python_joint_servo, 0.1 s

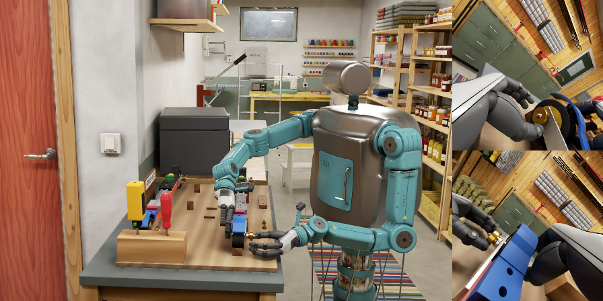R joints 87 -4 -93 41 114 -27 -34, 637 138 951, 16 30 -94, 45 82 34, 7, tips 16 32 124, 16 62 125, 7 45 62. L joints 6 9 -17 106 -49 -33 154, 574 190 931, 88 -48 0, -47 -86 17, 40, tips 15 -17 124, 24 -72 125, 7 -73 125. Torso joints 303. Base. Camera 1228 1351 1495, -42 -88 -21, -90 43 1
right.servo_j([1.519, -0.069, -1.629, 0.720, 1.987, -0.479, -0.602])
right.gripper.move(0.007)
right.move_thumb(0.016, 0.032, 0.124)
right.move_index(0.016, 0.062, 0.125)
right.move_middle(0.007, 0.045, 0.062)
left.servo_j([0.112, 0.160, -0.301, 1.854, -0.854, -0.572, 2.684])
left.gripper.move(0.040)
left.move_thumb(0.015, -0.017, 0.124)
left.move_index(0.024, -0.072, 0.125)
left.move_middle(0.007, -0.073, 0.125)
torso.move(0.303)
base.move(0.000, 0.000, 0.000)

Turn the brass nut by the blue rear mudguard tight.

right.servo_j([1.520, -0.071, -1.633, 0.725, 1.985, -0.476, -0.593])
right.gripper.move(0.000)
right.move_thumb(0.021, 0.050, 0.118)
right.move_index(0.019, 0.043, 0.118)
left.servo_j([0.124, 0.178, -0.280, 1.828, -0.835, -0.549, 2.692])
left.gripper.move(0.027)
left.move_thumb(0.016, -0.023, 0.124)
left.move_index(0.024, -0.071, 0.125)
